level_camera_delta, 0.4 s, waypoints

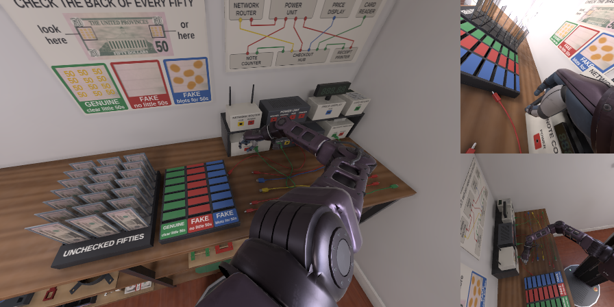R 66 487 519, -31 95 8, -93 -32 20, 13, tips 13 21 105, 13 58 105, 5 36 62, -9 34 55, -18 33 50. Base. Head -52 45. Camera 622, 0 71 71, 100 0 0

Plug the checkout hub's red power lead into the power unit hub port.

R500500500500500500501t500500500i500500500m500500500r500500500l500500500 B524529510 E501500
